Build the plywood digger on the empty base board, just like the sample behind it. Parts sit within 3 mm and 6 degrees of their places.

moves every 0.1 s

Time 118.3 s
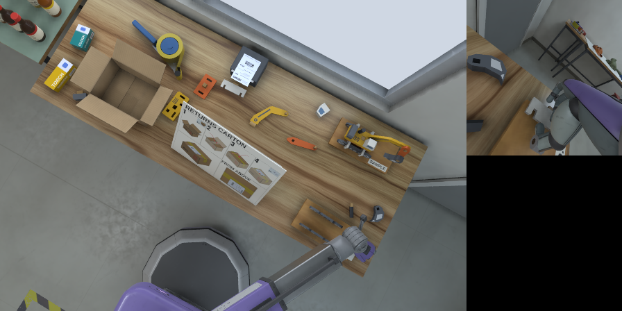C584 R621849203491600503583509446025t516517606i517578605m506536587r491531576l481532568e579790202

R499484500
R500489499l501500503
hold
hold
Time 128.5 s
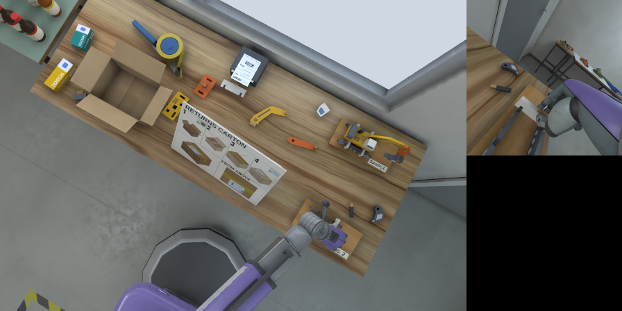C584 R591829216508600500586494450005t516540621i523560622m506559623r492529567l483531559e542776210

R500504500499500504500m500496499
R501503500499501503500
hold
R500502499500500501500
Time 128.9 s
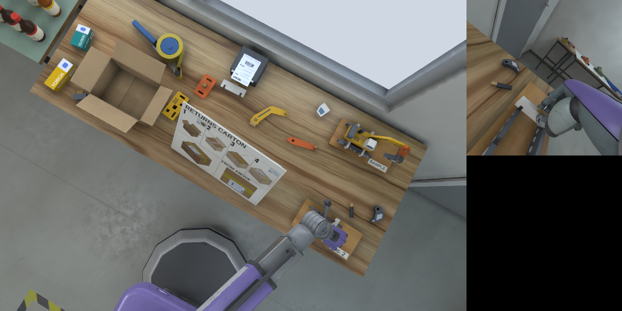C584 R591831216504600499586496449005t516540621i523560622m506559623r492529567l483531559e544777211

R499503499
R500504499
R500504499
R500505500
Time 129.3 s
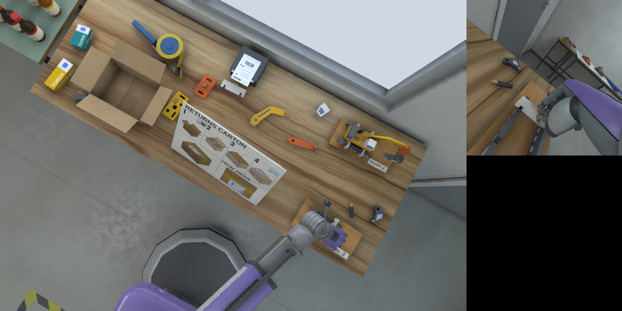C584 R591833216503600499586497449005t516540621i523560622m506559623r492529567l483531559e545778211

R499505500
R499505500
R500505499
R500505499
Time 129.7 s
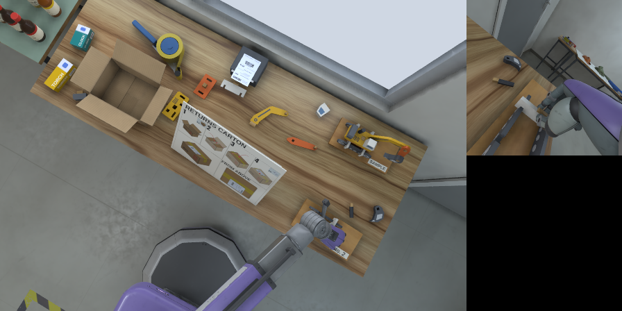C584 R591835216503600499586497449005t516540621i523560622m506559623r492529567l483531559e545780211

R500504499
R500504500i500498500m500496498
R500504500
R500504500
